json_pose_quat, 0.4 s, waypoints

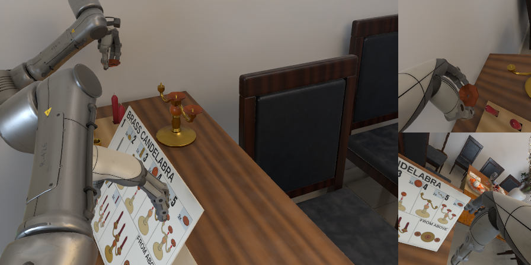R 511 -136 289, 1 0 -100, 100 0 1, 104, tips 9 -10 133, 25 112 135, 7 113 135, -11 113 131. L 554 623 240, 0 0 -100, -42 -91 0, 51, tips 13 -17 134, 26 -84 135, 7 -84 135, -11 -45 64. Base. Camera 481 -720 806, 22 82 -53, 97 -25 2
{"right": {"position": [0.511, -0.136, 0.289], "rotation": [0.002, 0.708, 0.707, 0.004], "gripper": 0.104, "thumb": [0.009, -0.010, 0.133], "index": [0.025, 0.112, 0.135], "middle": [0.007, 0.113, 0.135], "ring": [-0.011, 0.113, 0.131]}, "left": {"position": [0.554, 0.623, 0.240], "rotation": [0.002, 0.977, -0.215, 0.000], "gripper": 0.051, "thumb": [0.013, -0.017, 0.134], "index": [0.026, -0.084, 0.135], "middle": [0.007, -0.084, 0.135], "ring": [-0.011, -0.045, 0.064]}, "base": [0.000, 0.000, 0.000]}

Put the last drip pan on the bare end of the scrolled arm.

{"left": {"position": [0.618, 0.641, 0.277], "rotation": [0.003, 0.933, -0.360, 0.002], "gripper": 0.037, "thumb": [0.013, -0.022, 0.134], "index": [0.025, -0.082, 0.135], "middle": [0.007, -0.081, 0.135]}}
